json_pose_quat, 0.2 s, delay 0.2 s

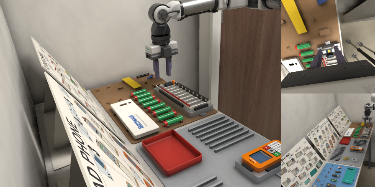R 602 -314 67, 1 -1 -100, -91 -41 0, 39. Base. Camera 670 556 405, 3 -90 -43, -99 2 -10
{"arm": {"position": [0.602, -0.314, 0.067], "rotation": [0.002, 0.841, -0.542, 0.005], "gripper": 0.039}, "base": [0.000, 0.000, 0.000]}

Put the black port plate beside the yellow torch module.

{"arm": {"position": [0.644, -0.404, 0.072], "rotation": [0.025, 0.832, -0.553, 0.044], "gripper": 0.074}}
